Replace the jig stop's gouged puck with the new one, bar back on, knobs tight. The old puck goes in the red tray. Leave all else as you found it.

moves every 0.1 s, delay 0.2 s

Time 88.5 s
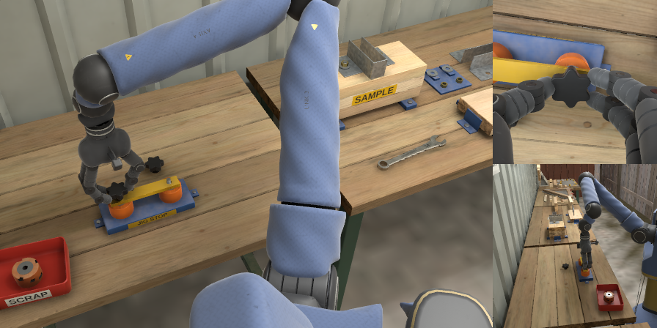C545 R424733461499600499412499452034t500467676i515524678m485524678e531621486

hold
R501498499501502500500t500512497i500489497m500488497
R502498499501503499500t500503499i500497499m500497499
Rt500499500i500501500m500501500
R502496500t500498500i500502500m500502500
R502484501500500500500t500497500i500503500m500503500
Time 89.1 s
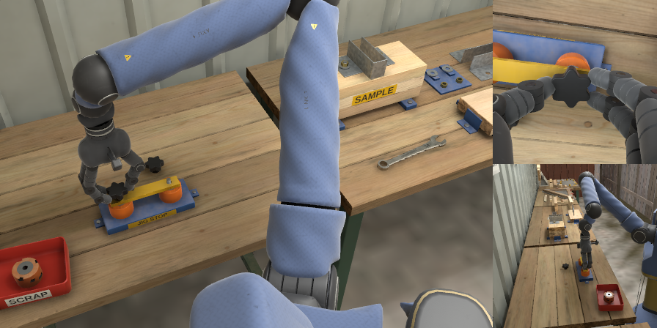C545 R425733461500600500412500453036t500466676i515525678m485526678e531621485

R503473505500498500500t500495500i500506500m500506500
R510473522500491500500t500488500i500517499m500517499
R518484541500483500500t500491500i500515499m500514499
R522493555500477500500t500496500e526494491
R524498558501473500500i500503500m500502500e522487485
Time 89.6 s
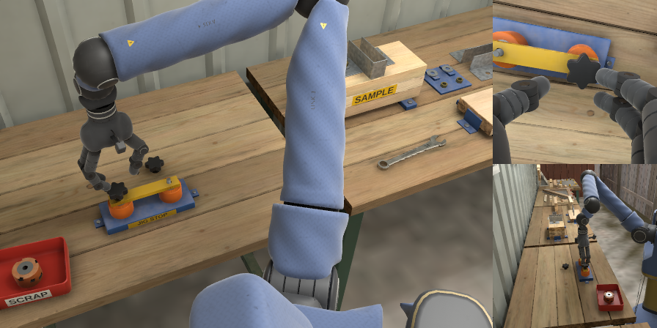C545 R427724468500600499416500445058t500457676i515537678m485538678e535618483

R524499557501471500500e518490488
R523503554501471500500
R518517543501474500500
R512531528502479500500
R506535513502484500500e499523520
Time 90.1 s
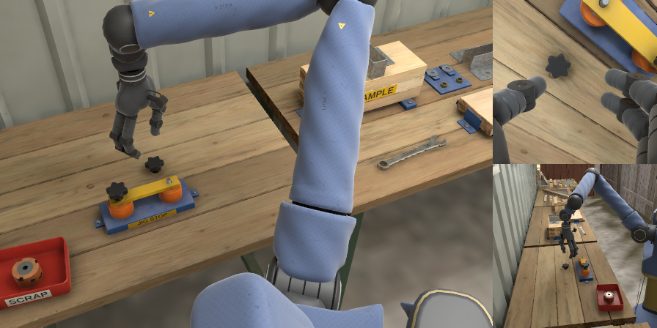C545 R438724497499600498451498413065t500455676i515543678m485543678e547616479

R503530503502489500500e498522519
R501517498501494500500e498514512
hold
hold
hold
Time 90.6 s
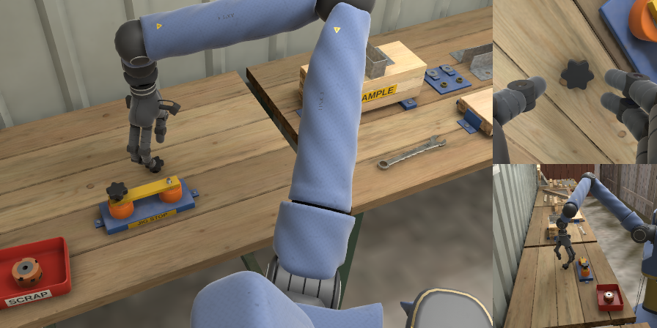C545 R440739503500600499471499404065t500455676i515543678m485543678e547624486

R501504500t500504500i500496500m500496500
R501510500t500505500i500495500m500495500
R501515499i500495500m500495500
R500517499t500505500i500495500m500495500
R500517499t500504500i500495500m500495500
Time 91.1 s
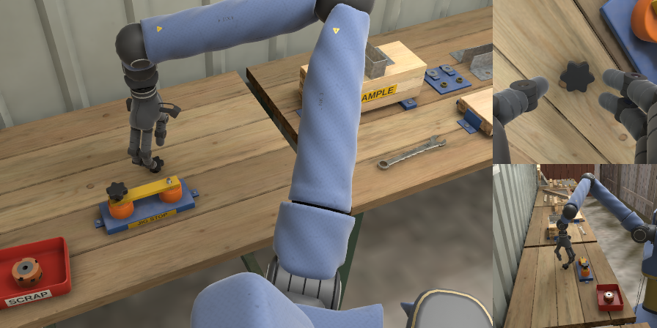C545 R441741503500600500471500404058t500459676i515540678m485539678e547625487

R501515499t500505500i500495500m500495500
R501510498t500505500i500495500m500495500
R501506498t500504500i500495500m500495500
Rt500504500i500495500m500495500
Rt500504500i500495500m500495500
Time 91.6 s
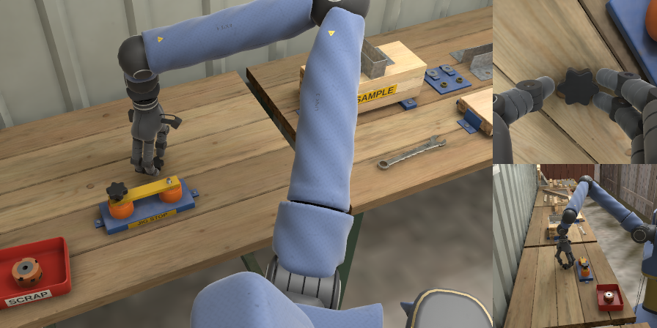C545 R440750503500600500471500404044t500466676i515533678m485532678e546629490

Rt500504500i500495500m500495500
Rt500500501i500500501m500499500
Rt500505499i500497499m500496499
Rt500511497i500493498m500492498
R500497499t500515495i500490496m500489496
R500488499i500490497
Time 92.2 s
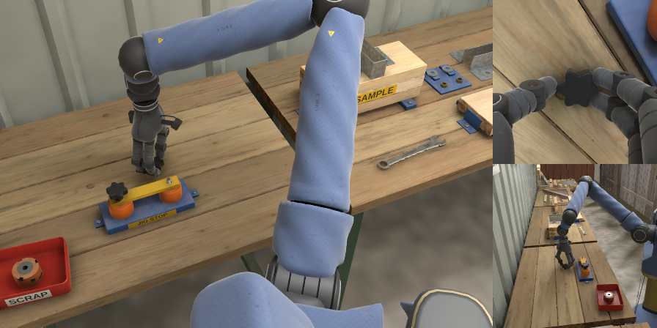C545 R440750503500600500471500404037t500468677i515528678m485528678e546630491

R501476499500499500500t500514496i500489497m500488497
R501461499501495500500
R501452496500489500500
R506450487500479500500
R512458476500470500500
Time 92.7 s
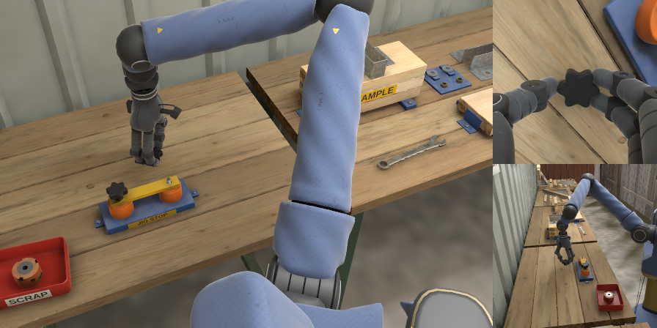C545 R440739503500600500476500403035t500470676i515528678m485528678e547625487

R518474463500464500500e519480476
R521489454500464500500
R521498454500469499500
R518501460499476499500e519508501
R513505471499485500500e515521515
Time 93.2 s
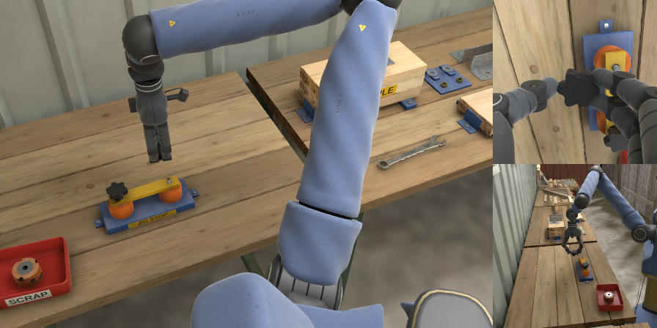C545 R447725489499600501525501403035t500470676i515528678m485528678e556614474

R509508480499493500500e510522518
R505506490
hold
hold
hold
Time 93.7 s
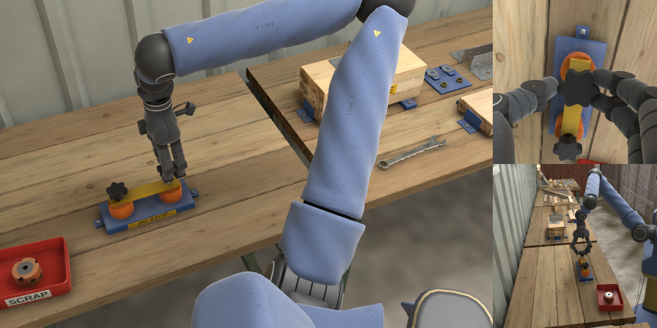C545 R453728476500600500548500412035t500470676i515528678m485528678e563619477

R501499499
R501499499500499500500
R500500499
R500502498
R501504498
R501505499
